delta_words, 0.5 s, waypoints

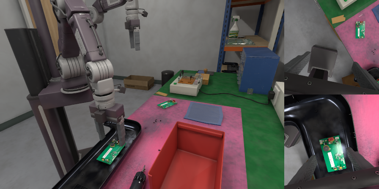R -137 374 453, 0 100 0, 91 0 -42, 80. L -48 103 926, 0 100 0, 29 0 -96, 110. Camera 1189, -3 40 91, 100 6 0

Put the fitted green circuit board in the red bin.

R right 3 down 42 away 1 close 5 L right 0 tipaway 0
